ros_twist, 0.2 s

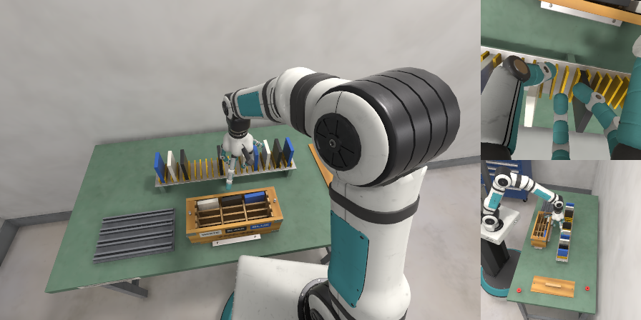R 485 260 209, -1 1 -100, 44 90 0, 28, tips 0 -22 147, 111 -36 131, 13 18 146, -13 18 147, -112 -36 130. Base. Camera 17 197 826, 61 7 -79, 12 -99 0

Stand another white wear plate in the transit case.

twist: {linear: {x: 0.131, y: -0.011, z: 0.008}, angular: {x: -0.01, y: -0.01, z: 1.12}}
gripper: {position: 0.028}
thumb: {thumb_x: 0.000, thumb_y: 0.000, thumb_z: 0.000}
index: {index_x: 0.000, index_y: 0.000, index_z: 0.000}
middle: {middle_x: 0.000, middle_y: 0.000, middle_z: 0.000}
ring: {ring_x: 0.000, ring_y: 0.000, ring_z: 0.000}
little: {little_x: 0.000, little_y: 0.000, little_z: 0.000}
cmd_vel: {linear: {x: 0.000, y: 0.000}, angular: {z: 0.00}}
